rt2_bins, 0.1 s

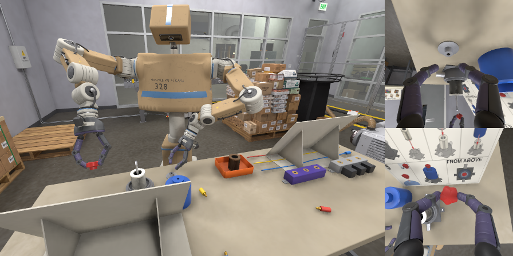R 565 -197 222, 48 20 -85, 24 -97 -10, 29, tips 0 -23 145, 0 23 145. L 325 26 65, 38 -46 -80, 77 64 0, 41, tips 0 29 146, 0 -29 146. Base. Camera 1030 152 540, -93 -5 -37, -5 100 0

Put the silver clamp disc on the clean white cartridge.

0 128 128 128 128 128 128 226 128 128 128 128 128 128 129 126 120 128 128 128 172 128 128 128 128 128 128 128 128 128
